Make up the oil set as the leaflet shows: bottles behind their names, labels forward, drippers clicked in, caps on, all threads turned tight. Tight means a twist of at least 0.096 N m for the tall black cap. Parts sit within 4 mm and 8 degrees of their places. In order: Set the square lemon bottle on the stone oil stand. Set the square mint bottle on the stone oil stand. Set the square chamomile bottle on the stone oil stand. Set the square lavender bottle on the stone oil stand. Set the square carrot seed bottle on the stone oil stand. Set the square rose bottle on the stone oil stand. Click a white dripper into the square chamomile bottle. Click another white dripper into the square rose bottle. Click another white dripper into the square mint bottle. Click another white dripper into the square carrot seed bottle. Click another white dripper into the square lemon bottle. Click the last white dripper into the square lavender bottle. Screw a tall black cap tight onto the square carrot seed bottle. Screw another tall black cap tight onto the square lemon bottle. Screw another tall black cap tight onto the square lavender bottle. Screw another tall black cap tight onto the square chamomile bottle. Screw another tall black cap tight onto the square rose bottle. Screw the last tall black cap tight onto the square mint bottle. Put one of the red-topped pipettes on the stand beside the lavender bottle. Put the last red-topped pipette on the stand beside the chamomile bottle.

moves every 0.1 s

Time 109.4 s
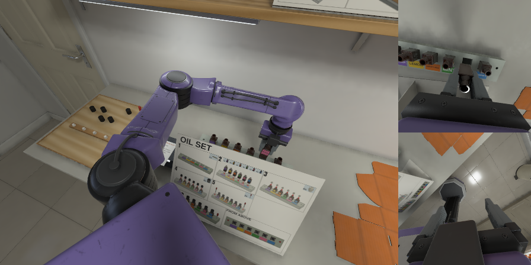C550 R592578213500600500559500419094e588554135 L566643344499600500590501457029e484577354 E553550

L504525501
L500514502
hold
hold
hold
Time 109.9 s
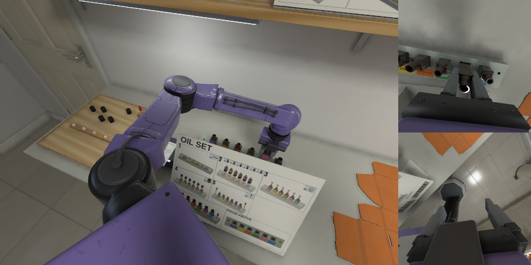C550 R593578213500600500559500419094e589554135 L567650344500600500590500457029e485580353 E553550

L500500501
hold
L500501501
L500503500
L500505500
L500507500
L500507500
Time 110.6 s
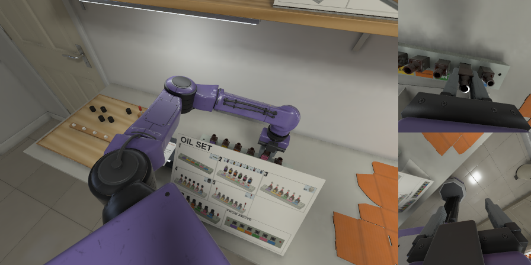C550 R593578213500600500559500419094e589554135 L568651344500600500590500457029e486580353 E553550

L500507500
L500507500
L500509500
L500509500
L500508500
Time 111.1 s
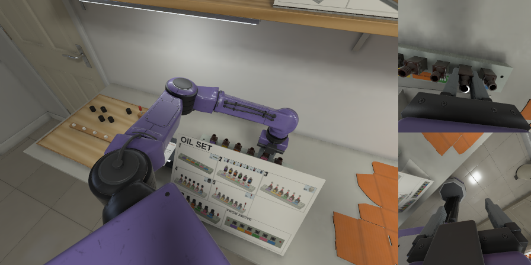C550 R593578213500600500559500419094e589554135 L568655344500600500590500457029e486581353 E553550

L500507501e500508499
L500507501e501507499
L500507501
L500508501
L500506500
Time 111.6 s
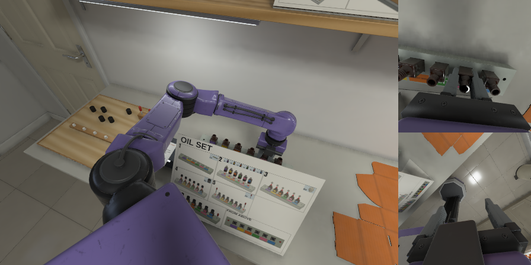C550 R593578213500600500559500419094e589554135 L568658344500600500590500457029e486584353 E553550

hold
hold
hold
L500501501500500500510
hold
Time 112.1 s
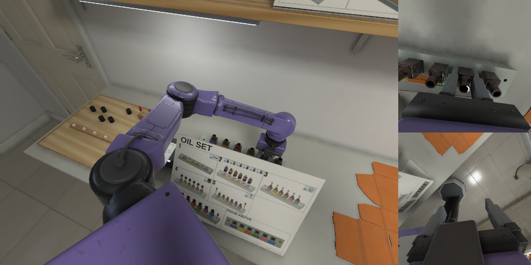C550 R593578213500600500559500419094e589554135 L568659344500600500590500457039e486584353 E553550

hold
hold
L500496499
L500486499
L498473500500499500500
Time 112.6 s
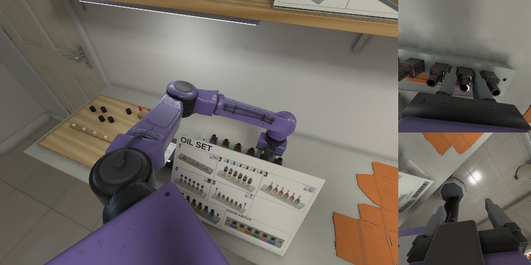C550 R593578213500600500559500419094e589554135 L568657344500600500590500457039e486584353 E553550

L493460502500497500500
L480455504500494500500e475480507
L460460509500489500500e456482509
L440471514500484500491e438487508
L426483519499479500500e425492504
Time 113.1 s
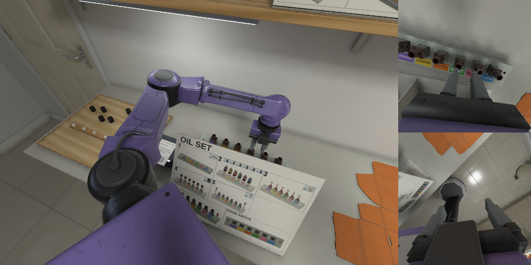C550 R592578213500600500559500419094e589554135 L555642348501600501595500469030e474576356 E553550

L418492523499476501500e419496497
L415498525499473501500
L415500526499472501500
L415500527500470501500
L415500527500469501500
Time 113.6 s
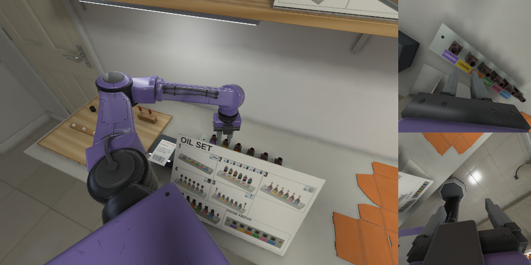C550 R593578213500600500559500419094e589554135 L522641358501600500600499506030e441575352 E553550

L415501527500468501500
L415501526499468501500
L414501524499467501500
L413501522499467501500e446501449
L413501519500467501500
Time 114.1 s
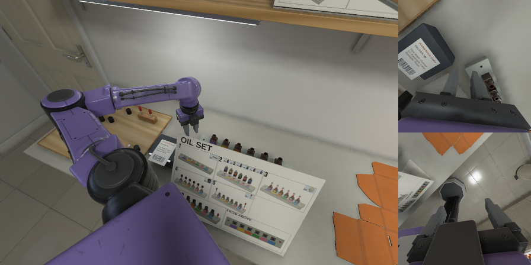C550 R593578213500600500559500419094e589554135 L488641368501600500588499548030e415577334 E553550

L412500516500467501500
L411500513500467501500
L410500509500468501500
L410501504500469501500
L411502499500471501500
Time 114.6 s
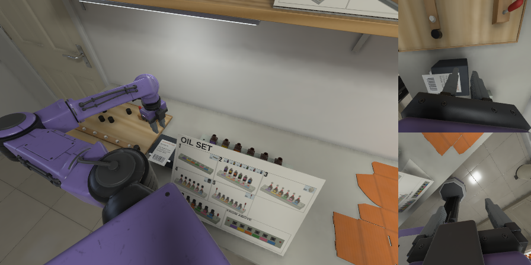C550 R593578213500600500559500419094e589554135 L453641373501600500558499581030e399577312 E553550

L412507493500472501500
L415516488500474501500e488506448
L423530484499477501500
L438542484499480501500
L458550488499485501500e498504484
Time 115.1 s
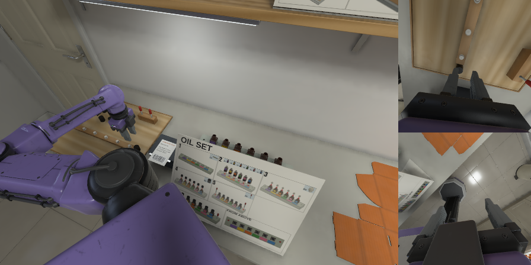C550 R593578213500600500559500419094e589554135 L423651369501600499528500596030e394579293 E553550

L476549493500491501500e500496500
L489541497e500487508
L496528499e501487512
L499516499e501492509
Le500495502
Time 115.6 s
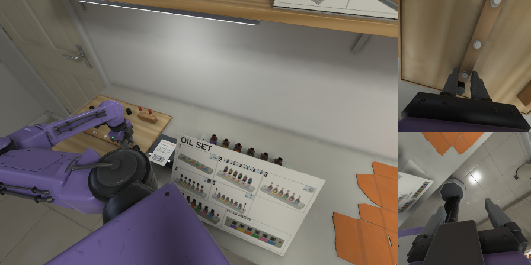C550 R592578213500600500559500419094e589554135 L418664367500600499523501597030e394576294 E553550

hold
hold
L500500500500499500500
hold
hold
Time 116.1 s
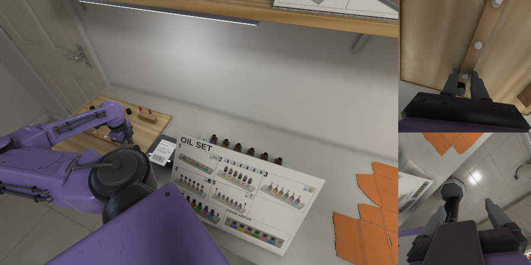C550 R593578213500600500559500419094e589554135 L418665367500600500523500597030e394576294 E553550

L500499500500500500470
hold
Le500495502
L500500500
hold
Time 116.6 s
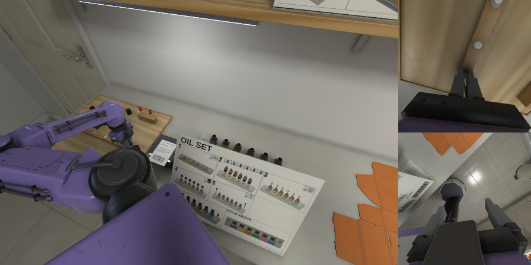C550 R593578213500600500559500419094e589554135 L418665367500600500523500597011e394575295 E553550

L500491500e501488502
L501480500500501500500e500483498
L506461501500510500500e500481494
L512446503500522500500
L526439506500538500500
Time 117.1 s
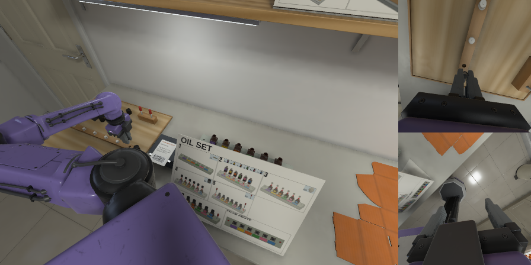C550 R593578213500600500559500419094e589554135 L420652368500600500535500594011e395570294 E553550

L541439509500552500500
L556450511499561500500
L565464511499565500500
L569478509499567500500e508512539
L570487506500567499500e509520539
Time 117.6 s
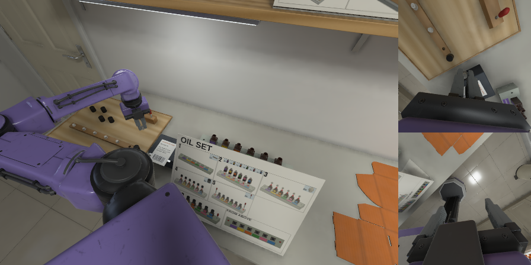C550 R593578213500600500559500419094e589554135 L443635372499600499593501536011e396568301 E553550

L570493502500567499500e511523540
L569497499500567499500
L570499496500567500500
L571499494500567500500
L573499490500567499500
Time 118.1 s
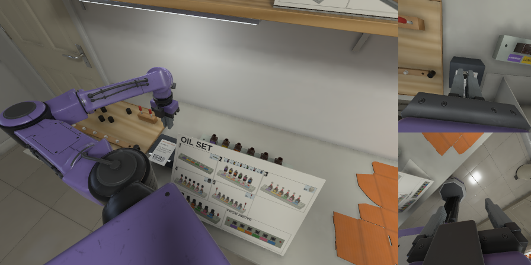C550 R593578213500600500559500419094e589554135 L471634371499600500584501446011e403575319 E553550

L576500487500566499500
L579500483500564499500
L582500480500560499500
L585500477500546499500
L586500474500528499500
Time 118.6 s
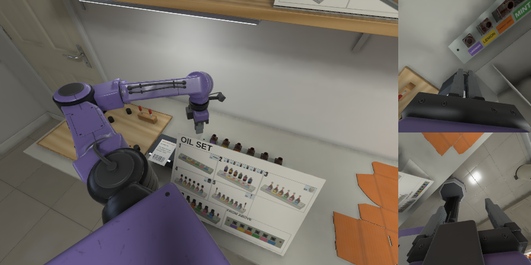C550 R593578213500600500559500419094e589554135 L503634363499600500519500402011e420576340 E553550

L587500472500513499500
L587500470
L587500469
L587500469
L588500470e587497515
